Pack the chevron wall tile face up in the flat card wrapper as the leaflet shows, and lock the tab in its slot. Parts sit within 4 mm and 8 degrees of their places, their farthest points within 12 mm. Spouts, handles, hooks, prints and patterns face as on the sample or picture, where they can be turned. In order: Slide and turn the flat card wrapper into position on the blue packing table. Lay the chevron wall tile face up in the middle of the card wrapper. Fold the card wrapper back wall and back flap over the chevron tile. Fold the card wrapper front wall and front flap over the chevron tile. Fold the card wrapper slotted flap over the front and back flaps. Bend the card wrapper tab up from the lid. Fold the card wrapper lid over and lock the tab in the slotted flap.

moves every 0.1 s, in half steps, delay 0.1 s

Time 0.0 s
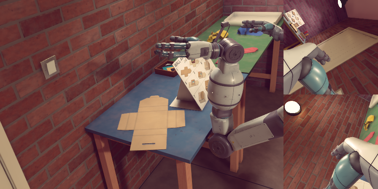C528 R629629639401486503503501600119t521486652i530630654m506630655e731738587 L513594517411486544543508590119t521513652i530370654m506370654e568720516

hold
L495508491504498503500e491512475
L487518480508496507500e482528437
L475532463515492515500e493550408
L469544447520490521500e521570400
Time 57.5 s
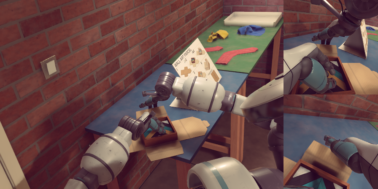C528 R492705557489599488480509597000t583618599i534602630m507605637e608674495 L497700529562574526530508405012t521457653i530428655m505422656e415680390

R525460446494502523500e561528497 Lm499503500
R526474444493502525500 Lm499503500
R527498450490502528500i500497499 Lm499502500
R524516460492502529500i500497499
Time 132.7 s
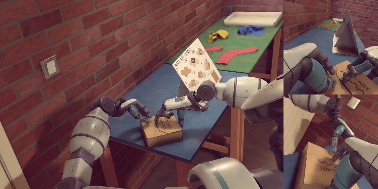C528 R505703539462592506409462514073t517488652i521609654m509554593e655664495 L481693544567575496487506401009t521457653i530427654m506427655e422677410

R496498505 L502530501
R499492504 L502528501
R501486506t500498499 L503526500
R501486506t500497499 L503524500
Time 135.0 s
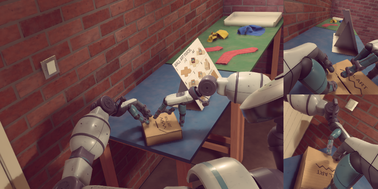C528 R508696539463593506408462514075t521492653i521622655m509554593e658660495 L482693544567574495487505401033t521467653i530417654m506412655e422676411

R553464463503508512500e578488476 L490468487t500512500i500489500m500480498e489480491
R561462452505510517500e590490467 L484460469t500512500i500489500m501500498e480476474
R565464444503510518500e595498458 L473462450t500512500i500489500e472478455
R565468442503510518500 L466464437500498500500t500512500i500489500m500505500
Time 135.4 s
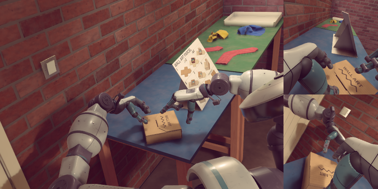C528 R518688533456589510413454518076t522492653i521622655m509554593e673658490 L480687541567574494487504401066t521481653i530403654m505386654e420673408

R564468446503510518500 L461468430t500512500i500489500m500497500
R560470448503510518500 L461468428t500511500i500489500m500492500
R549476457503510515500 L461468430498500499500t500511500i500489500m500490500
R535486469500506510500 L466468434t500511500i500489500m500489500
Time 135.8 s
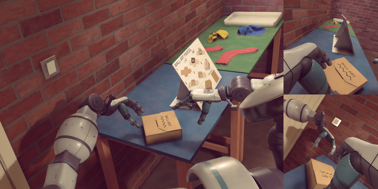C528 R531680521445582517421443523076t522492653i521622655m509554593e691661480 L472680527566575495488504401086t521495653i530389655m506388654e413669394

R518492484501502506500 L470476445498500499500t500511500i500493501m500489500
R507498495 L477482461t501511499i500494500m500489500
R500500500500500500500 L486492479498500499500i500494499m500492500
L495498493i500493498
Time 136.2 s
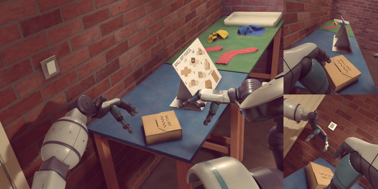C528 R535678516441579520425438525076t522492653i521622655m509554593e697664475 L466674515567574496489504401114t521510653i530377655m506374655e409665383

hold
Lt500501500
hold
hold
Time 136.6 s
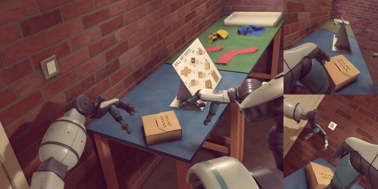C528 R535678517442579519425439525076t522492653i521622655m509554593e697664475 L466674514567574495489504401119t522514652i530370653m506370654e409664382

hold
R501498498 L500498497
R500498497
L500498497
hold
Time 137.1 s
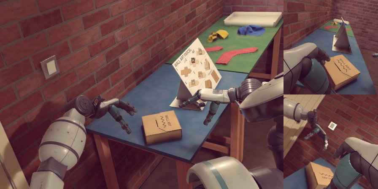C528 R535677516442579519425439525076t522492653i521622655m509554593e697664475 L466674514567574495489504401119t522514652i530370653m506370654e409664381

hold
hold
hold
hold
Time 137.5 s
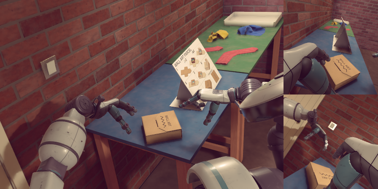C528 R535678516442579519425439525076t522492653i521622655m509554593e697664475 L466674514567574495489504401119t522514652i530370653m506370654e409664381

hold
hold
hold
hold
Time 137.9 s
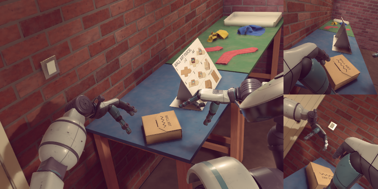C528 R535678516442579519425439525076t522492653i521622655m509554593e697664475 L466674514567574495489504401119t522514652i530370653m506370654e409664381

done
